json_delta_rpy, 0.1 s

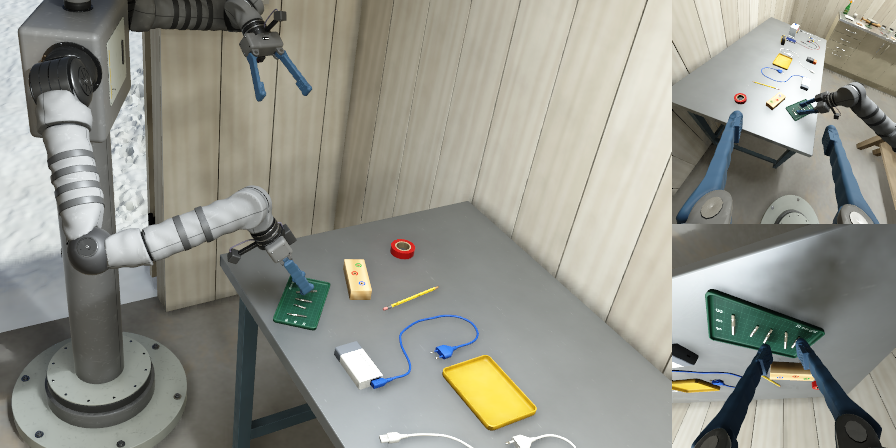R 589 -376 43, 51 13 -85, -37 92 -9, 38. L 512 -41 356, 47 -69 -55, -78 -62 11, 124. Camera 534 -1818 1189, 7 83 -56, 99 -1 11

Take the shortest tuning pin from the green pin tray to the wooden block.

{"right": {"position": {"x": 1.8, "y": -5.1, "z": 0.1}, "rotation": {"roll": -3.5, "pitch": 5.2, "yaw": 8.3}}, "left": {"position": {"x": 0.0, "y": -0.1, "z": 0.0}}}
